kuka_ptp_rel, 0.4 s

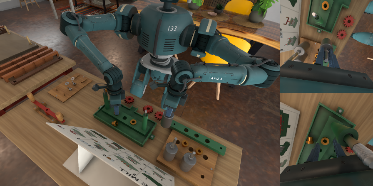R joints 104 24 -118 101 -81 67 130, 442 -83 872, 0 0 -100, -85 -52 0, 44. L joints 96 45 -90 109 95 -92 -28, 431 169 968, 1 0 -100, -100 5 -1, 16. Torso joints 359. Base. Camera 846 181 1475, -66 -24 -72, -38 92 5

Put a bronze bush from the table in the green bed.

R: PTP_REL {A1 3.15, A2 3.74, A3 0.69, A4 7.90, A5 -0.19, A6 1.19, A7 -0.16}
L: GRIP(0.0)
